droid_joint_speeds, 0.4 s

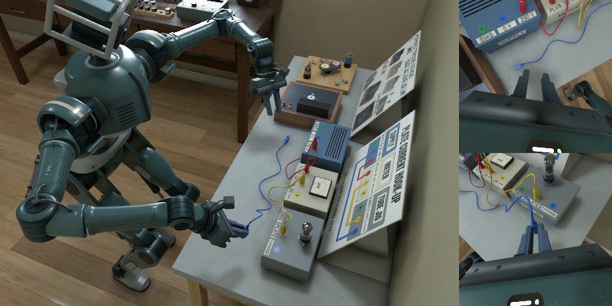R joints 98 62 -101 95 -74 41 -21, 583 -251 115, 52 49 -70, 72 -70 4, 11. L joints 101 60 -91 106 -86 70 7, 512 229 148, 35 -28 -89, -64 -77 -1, 26. Torso joints 291. Base. Camera 797 -803 964, -29 66 -69, 92 39 -2

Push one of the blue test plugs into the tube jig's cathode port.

[-0.20, 0.04, -0.09, 0.13, -0.53, -0.95, 0.68, 1.00, 0.00, 0.00, 0.00, 0.00, 0.00, 0.00, 0.00, 0.77, 0.000, 0.000, 0.000, 0.000]
